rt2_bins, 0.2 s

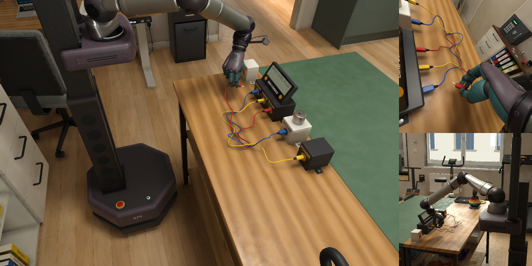R 544 -160 83, 5 -4 -100, -70 -71 0, 6, tips 15 35 124, 24 56 125, 6 56 125, -10 43 56, -22 42 51. Base. Camera 99 -1091 816, 20 67 -71, 96 -28 1

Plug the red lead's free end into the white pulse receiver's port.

0 128 128 128 128 128 128 255 128 128 128 128 128 128 128 128 128 128 128 128 128 128 128 128 135 128
